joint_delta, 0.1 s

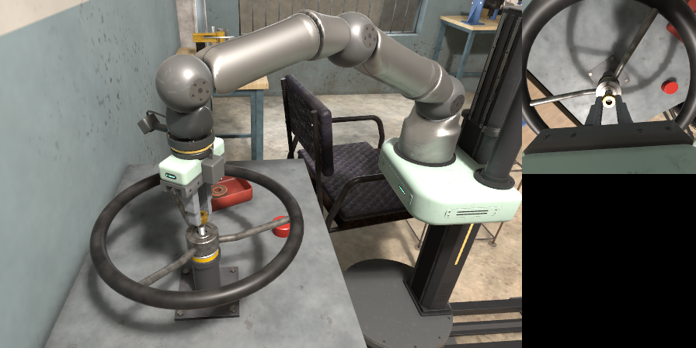R joints -24 57 23 42 -19 84 -111, 632 366 205, 0 0 -100, -50 -87 0, 22. Torso joints 485. Base. Camera 566 852 589, -6 -84 -54, -100 8 0

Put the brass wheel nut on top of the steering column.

R501498500507500494501490 B500500500
